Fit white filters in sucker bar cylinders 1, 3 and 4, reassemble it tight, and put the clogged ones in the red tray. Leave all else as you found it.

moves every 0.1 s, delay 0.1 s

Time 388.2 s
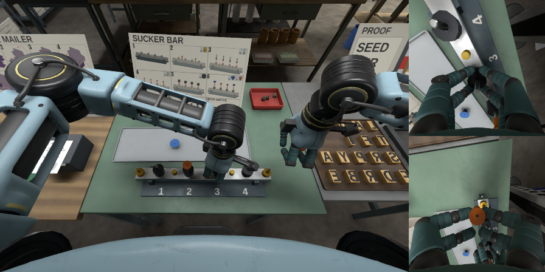C557 R554599302501600500488500401008t519489609i519512609m481510608r481490608e620548266 L509620297499600500445500417006t519511629i519489630m481489630r481511630e435550306 E500557

L498499499500575500500
L498498499500557500500
Ri501497498 L499498499500533500500
Ri501497498 L498498498
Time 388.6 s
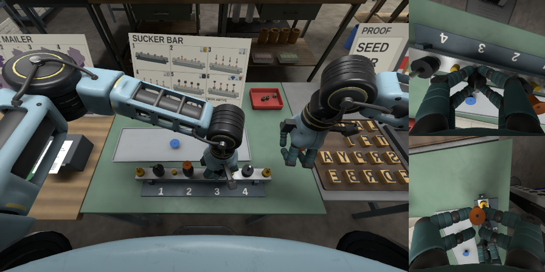C557 R554599302501600500488500401008t519489609i519512609m481510608r481490608e620548266 L509620297500600500401500489004t521508628i519488630m481491629r481511630e434549306 E500557

Ri501497498 Lt498497498i500514493m500511494r500486493
Ri501497498 Lt498499499i500512494m500509495r500488494
Ri501497498 Li500510495m500507496r500489495
Ri501497498 Lt499500500i500509496m500506497r500490496
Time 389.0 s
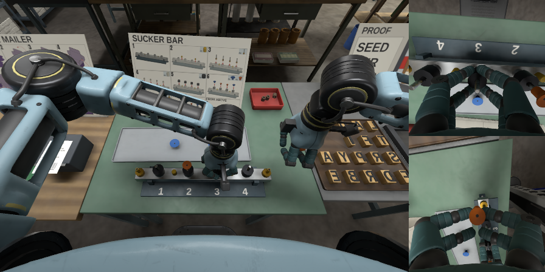C557 R554599302501600500488500401008t519489609i519512609m481510608r481490608e620548266 L509620297500600501400500495003t521507628i519488630m481491629r481511630e434549306 E500557

Ri501497498 Lt499506501i500502498m500500499r500497498
Ri501497498 L498497499t499513503i500493501m500490502r500508501
Ri501497498 Lt499515503i500489501m500486502r500513501
Ri501497498 Lt498512502i500489501m500486501r500514501
Ri501497498 Lt498506501i500491501m500490501r500509501
